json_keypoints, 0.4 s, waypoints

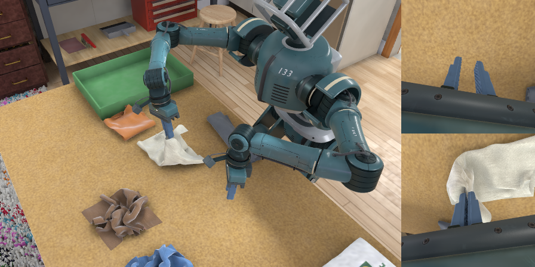R 483 -67 113, -5 25 -97, 16 -95 -26, 2. L 434 233 97, 13 2 -99, -50 -86 -9, 24. Base. Camera 871 787 999, -37 -62 -69, -86 51 1
{"right": {"points": [489.8, -97.0, 229.2, 481.5, -56.3, 116.1, 485.2, -77.6, 110.3]}, "left": {"points": [417.9, 230.2, 215.9, 422.8, 214.3, 95.1, 444.7, 252.2, 99.0]}, "base": [0.0, 0.0, 0.000]}

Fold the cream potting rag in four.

{"right": {"points": [480.3, -56.0, 227.0, 474.3, -27.8, 109.9, 478.3, -51.3, 106.5]}, "left": {"points": [418.0, 230.4, 215.6, 422.8, 214.4, 94.7, 444.8, 252.3, 98.6]}, "base": [0.1, 0.3, 0.000]}
